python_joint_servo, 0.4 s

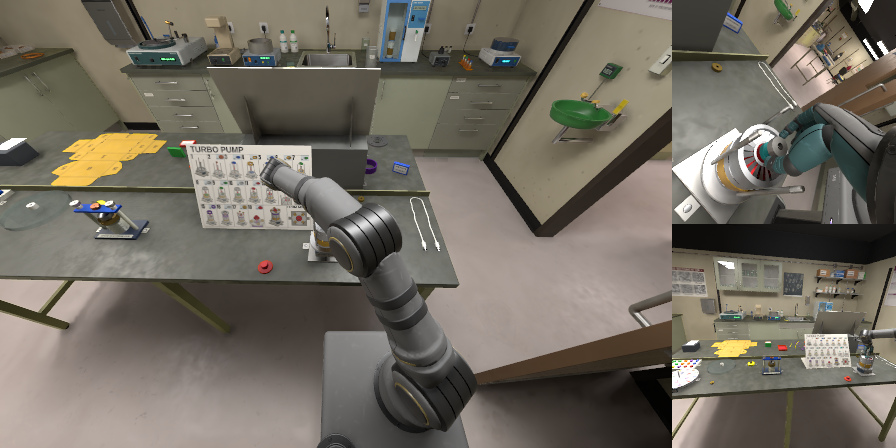R joints -38 39 -1 70 -34 92 123, 485 191 169, 0 -5 -100, 17 -98 5, 20, tips 13 17 104, 13 62 105, 5 37 62. Torso joints 570. Base. Head 0 50. Camera 17 160 688, 64 0 -77, 0 -100 0
arm.servo_j([-0.662, 0.688, -0.016, 1.217, -0.590, 1.600, 2.141])
arm.gripper.move(0.020)
arm.move_thumb(0.013, 0.017, 0.104)
arm.move_index(0.013, 0.062, 0.105)
arm.move_middle(0.005, 0.037, 0.062)
torso.move(0.570)
base.move(0.000, 0.000, 0.000)
head.move(0.001, 0.872)

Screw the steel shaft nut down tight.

arm.servo_j([-0.572, 0.271, 0.053, 1.847, -0.864, 0.825, 1.555])
arm.move_index(0.013, 0.061, 0.105)
